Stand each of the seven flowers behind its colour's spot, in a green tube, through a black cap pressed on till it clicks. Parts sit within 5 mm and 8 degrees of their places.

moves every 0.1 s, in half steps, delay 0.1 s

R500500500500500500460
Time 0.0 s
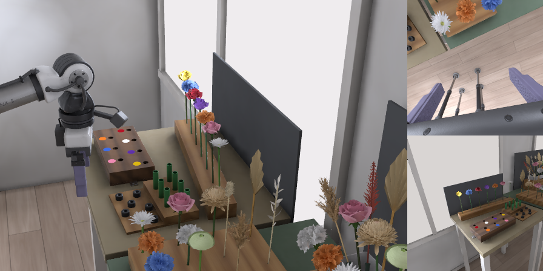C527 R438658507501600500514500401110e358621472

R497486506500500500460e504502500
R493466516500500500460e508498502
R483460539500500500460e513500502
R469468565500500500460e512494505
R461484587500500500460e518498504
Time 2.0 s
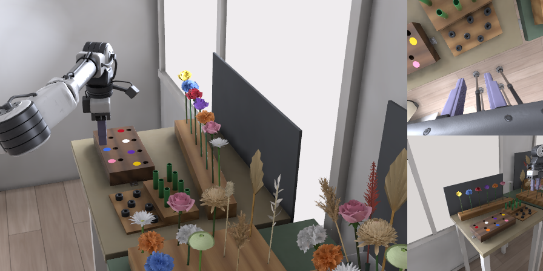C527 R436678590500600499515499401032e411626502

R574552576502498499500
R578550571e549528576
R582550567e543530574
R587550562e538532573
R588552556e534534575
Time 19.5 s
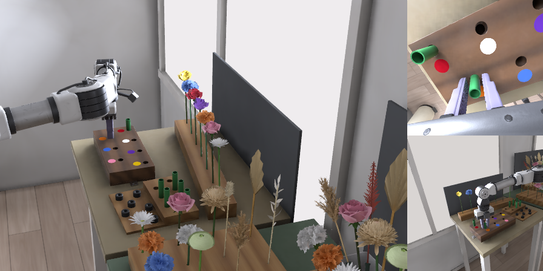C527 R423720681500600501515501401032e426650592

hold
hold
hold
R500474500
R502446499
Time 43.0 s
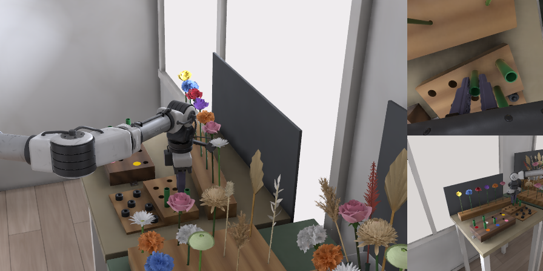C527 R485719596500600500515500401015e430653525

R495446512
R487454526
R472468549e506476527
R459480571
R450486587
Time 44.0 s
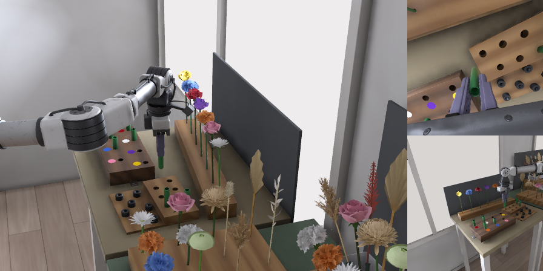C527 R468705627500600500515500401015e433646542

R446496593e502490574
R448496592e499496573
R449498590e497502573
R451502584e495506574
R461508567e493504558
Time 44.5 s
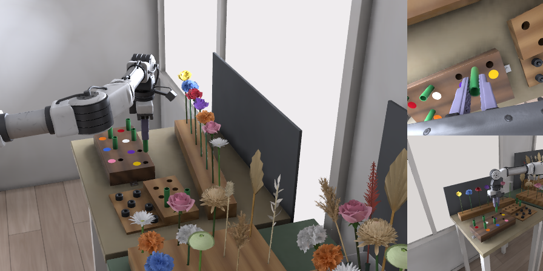C527 R454704650500600500515500401015e434645561

R473510547
R489508522
R497504506
hold
hold
R499510498
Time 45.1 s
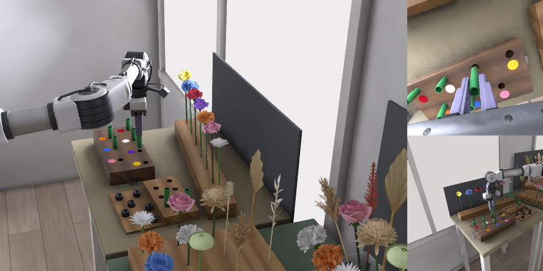C527 R450706659500600500515500401015e433646570

R499520498
R499526498
R500528500
R498534501
R498538501
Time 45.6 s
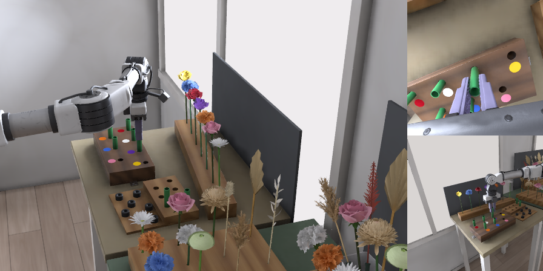C527 R449711658500600500515500401015e433648570

R500542500
R500542500e501516502
R500528500
hold
hold
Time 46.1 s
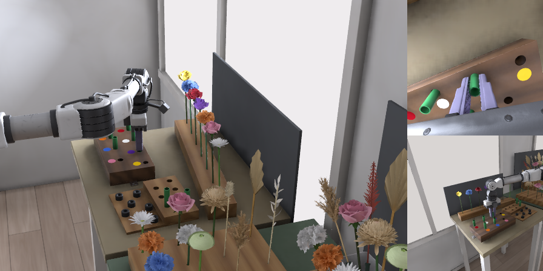C527 R449719658500600500515500401015e433652570

R500508500500500500517
hold
hold
hold
hold
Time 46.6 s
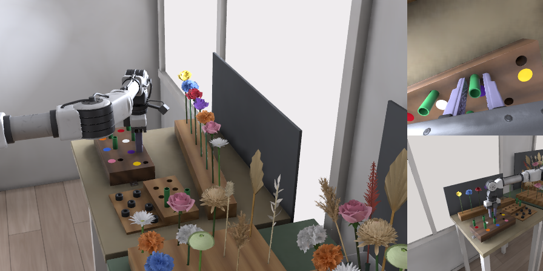C527 R449720658500600500515500401032e433653570

hold
hold
hold
R502472499
R504442498
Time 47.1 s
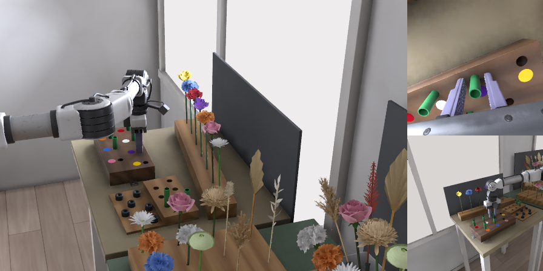C527 R449720658500600501515501401032e433653570

R510412497e496456497
R517398493e495448498
R533396486e494448497
R550408479e493460492
R569434467e497474490
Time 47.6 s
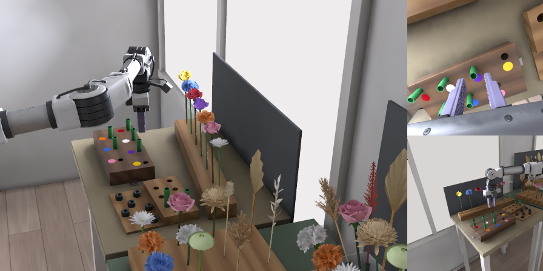C527 R453699657500600501515501401032e432643569

R582460457e499486485
R590482444
R590494432
R584500420
R572502410e505498451
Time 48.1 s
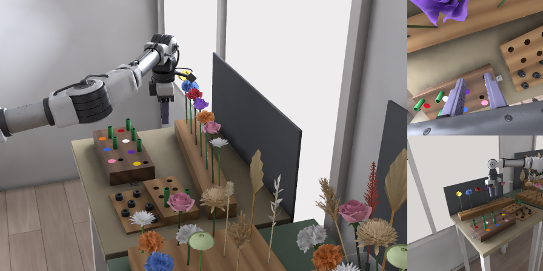C527 R473689645500600501515501401032e433640564

R555500401
R540498394
R518500387
R501502385e488494395
R485500385e481492392
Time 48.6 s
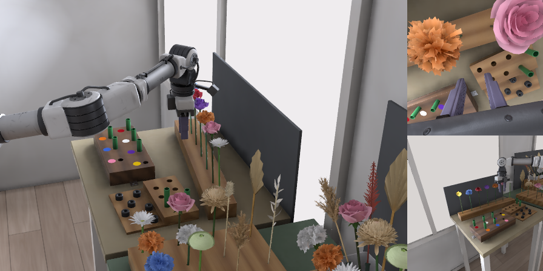C527 R486689619500600501515501401032e433640546

R473502389e474496391
R466518400e471506397
R463538413e468510408
R466562434e474524428
R474578453e484536450
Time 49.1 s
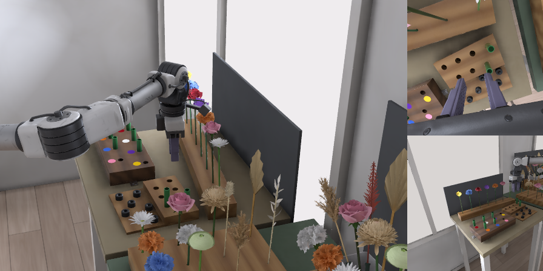C527 R479693592501600501515501401032e426640519

R486576474e491534471
R494558489
R499532498
hold
R500502500
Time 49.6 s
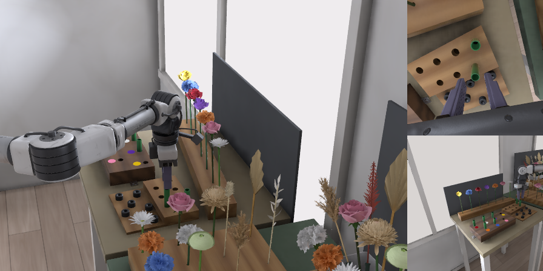C527 R476708585501600500515500401032e424647511

hold
R498504501500500500495
R498524501
R500544500500500500495
R500552500
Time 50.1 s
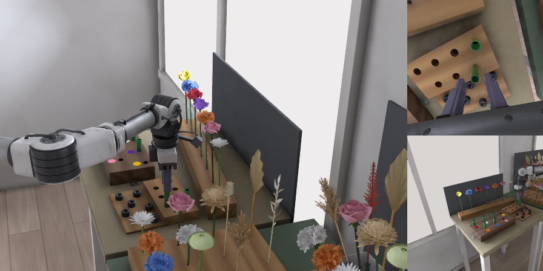C527 R476712585500600500515500401032e424648511

R500544500
R500526500
hold
hold
R500500500500500500495
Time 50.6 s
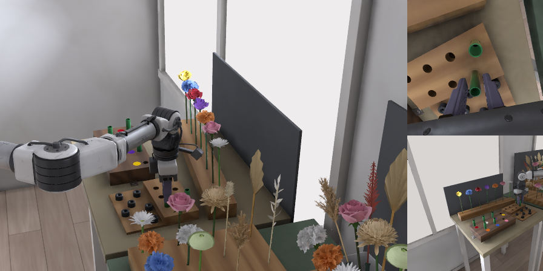C527 R476719585500600500515500401027e424653511

hold
hold
R500500500500500500495
hold
R500500500500500500495
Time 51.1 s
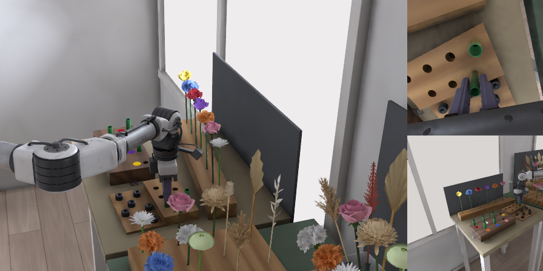C527 R476719585500600500515500401017e424653511

hold
hold
R500478500e498480501
R499458503500500500495
R492446511
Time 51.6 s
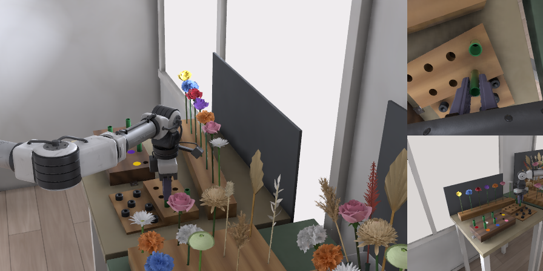C527 R476716585501600500515500401015e424652511

R485454522
R470466544501500502504
R454478566
R445486578e519484542
R442490585
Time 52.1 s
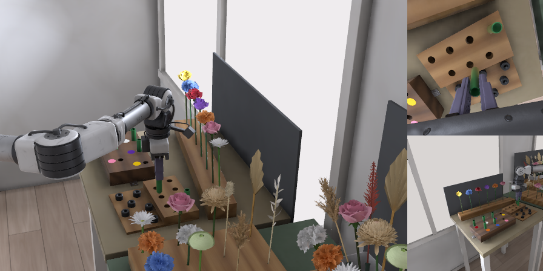C527 R469707596500600501515501401015e426647515

R441490587
R441494587500500500500
R441492587e518488561
R440494586e516486566
R441494587e515490574
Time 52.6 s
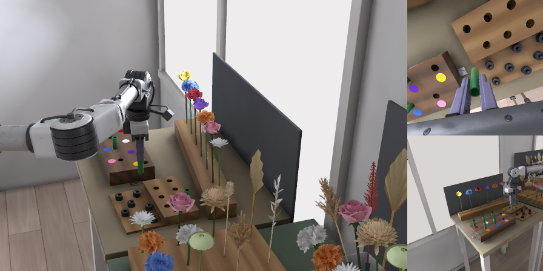C527 R453705618500600500515500401015e431645529

R441498587e514498575
R443498584e510496572
R447502577
R459506562
R470512541
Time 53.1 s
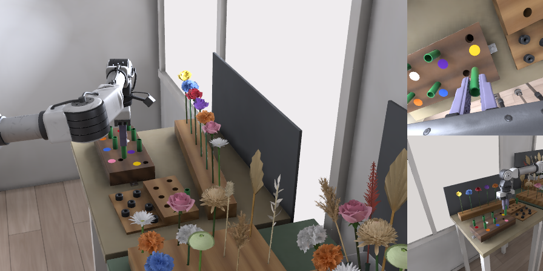C527 R439705640500600500515500401015e434643548

R486508519
hold
hold
R500510500
R500522500
R500528500499500498500
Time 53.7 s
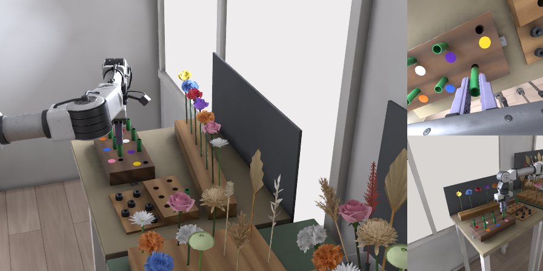C527 R436706643500600501515501401015e434645553

R500528500
R500532500
R500538500e501510502
R500542500
R500540500
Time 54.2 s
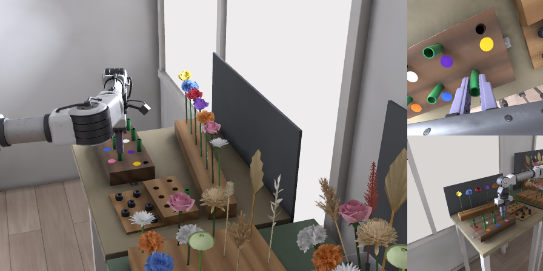C527 R436715643501600500515500401015e435648554

R500526500
hold
R500508500
hold
R500508500500500500517
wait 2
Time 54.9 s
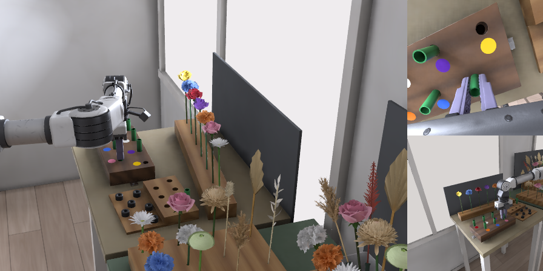C527 R436719643501600500515500401015e435650554

hold
hold
hold
hold
hold
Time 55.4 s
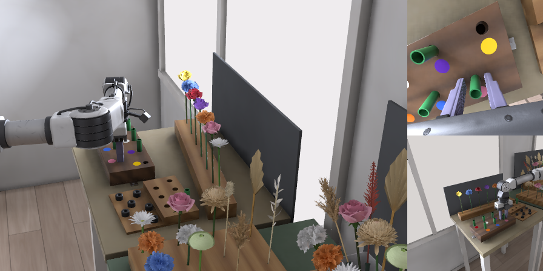C527 R436720644501600500515500401032e435651554

R502474499
R501446497501500502500
R503418496e495458491
R507406492
R515402485
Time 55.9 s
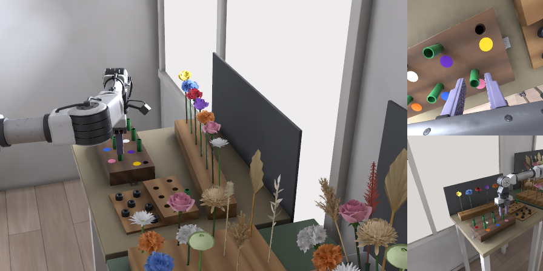C527 R437711643500600501515501401032e434646553

R523414476
R534438463e493470470
R543466454e493480463
R556494440
R564514430
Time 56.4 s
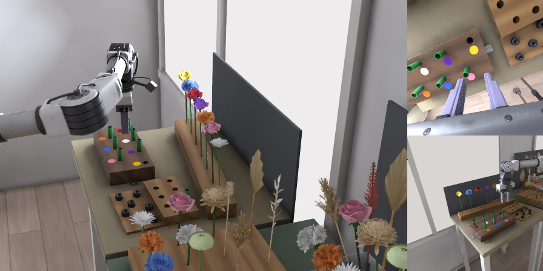C527 R443692636500600501515501401032e432638546

R569522423
R571522422e491514443
R573522421e489508447
R571524422
R571524422
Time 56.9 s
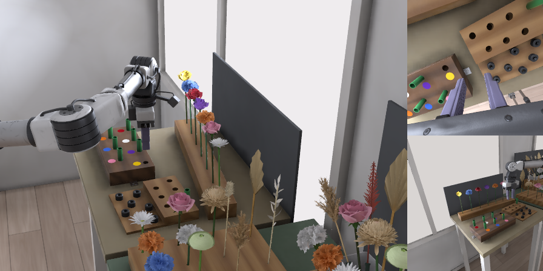C527 R461696616500600501515501401032e431641531

R571522422
R571522422e491514466
R569522423e491510471
R569524423
R563526429
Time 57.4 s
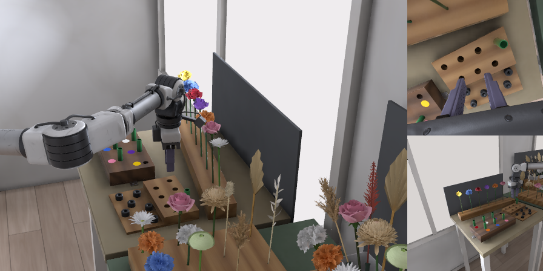C527 R479702596500600501515501401032e428646521

R548528446
R530526467
R515516485
R504506495
hold
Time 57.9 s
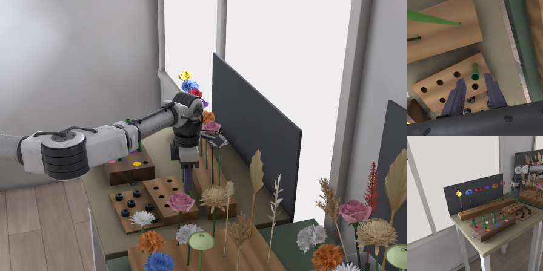C527 R490708584500600501515501401032e428650518

hold
hold
R500524500499500498495
R500546500e504516503
R500556500498500501495e501518502
R500544500
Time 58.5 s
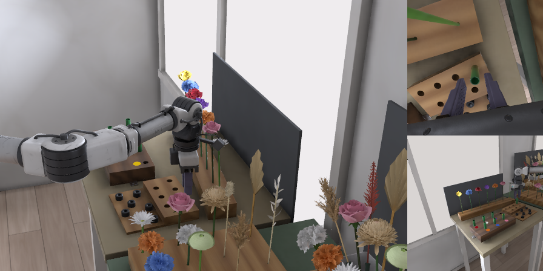C527 R490713584501600500515500401032e428652518

R498526501500500500495
hold
R500500500500500500495
hold
R501500502500500500495
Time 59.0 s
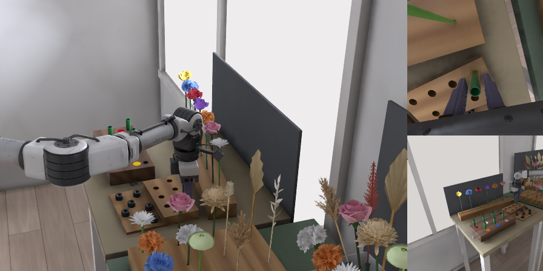C527 R490719584500600500515500401023e428655519

hold
R500500500500500500495
hold
R500500500500500500495
hold
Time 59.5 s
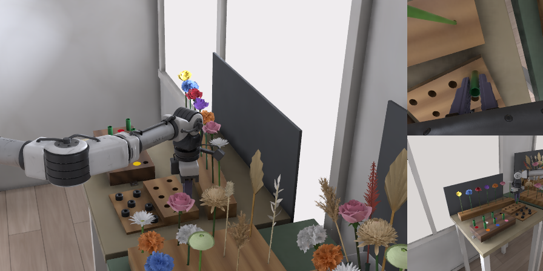C527 R490719584500600500515500401015e428655519

R500500500500500500495
hold
R500500500500500500504
hold
R500496500
R500476500
R498456501
R492448514
R481456528
R468466554e508480523
